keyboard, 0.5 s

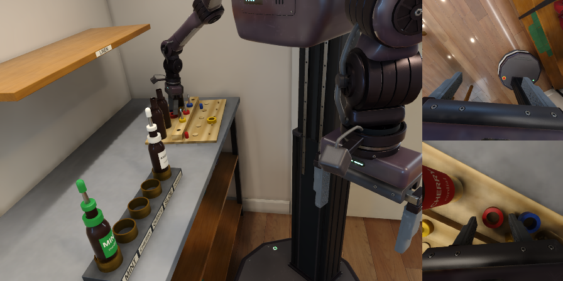R -245 589 1372, -16 98 -7, -41 0 91, 58. L 171 340 340, 0 100 0, -61 0 79, 110. Base. Camera 637, -6 49 87, 99 11 0

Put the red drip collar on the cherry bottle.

R> d1 f16
